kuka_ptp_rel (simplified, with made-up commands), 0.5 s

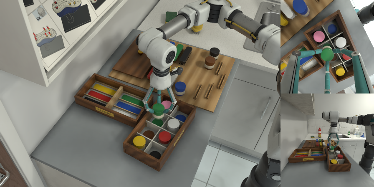R joints 90 42 -88 105 -90 92 139, 464 -106 110, 0 0 -100, -25 97 0, 42, tips 0 -27 198, 23 14 199, -24 15 199. Torso joints 415. Base. Camera 301 682 1087, 20 -64 -74, -96 -29 0

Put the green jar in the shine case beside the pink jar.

PTP_REL {A1 -3.59, A2 -0.21, A3 -1.59, A4 -0.39, A5 -3.63, A6 -3.15, A7 -0.06}
GRIP(27.0)
SET_thumb({thumb_x 0.0, thumb_y -4.0, thumb_z 1.1})
SET_index({index_x 5.4, index_y 2.7, index_z 2.0})
SET_middle({middle_x -6.6, middle_y 3.4, middle_z 2.9})
